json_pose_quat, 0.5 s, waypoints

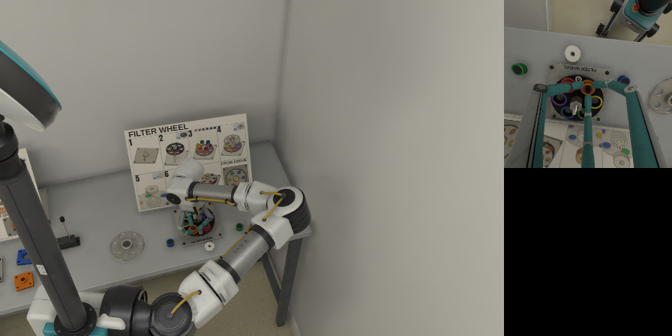R 512 -159 43, 0 0 -100, 3 100 0, 21, tips 0 -17 199, 14 8 199, -16 9 199. Base. Camera -454 -385 1531, 64 3 -76, 8 -100 4
{"arm": {"position": [0.512, -0.159, 0.043], "rotation": [0.001, 0.015, 1.000, 0.000], "gripper": 0.021, "thumb": [0.000, -0.017, 0.199], "index": [0.014, 0.008, 0.199], "middle": [-0.016, 0.009, 0.199]}, "base": [0.000, 0.000, 0.000]}

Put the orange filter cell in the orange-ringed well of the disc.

{"arm": {"position": [0.512, -0.160, 0.041], "rotation": [0.002, 0.015, 1.000, 0.000], "gripper": 0.020, "thumb": [0.000, -0.018, 0.199], "index": [0.015, 0.008, 0.199], "middle": [-0.017, 0.009, 0.199]}}
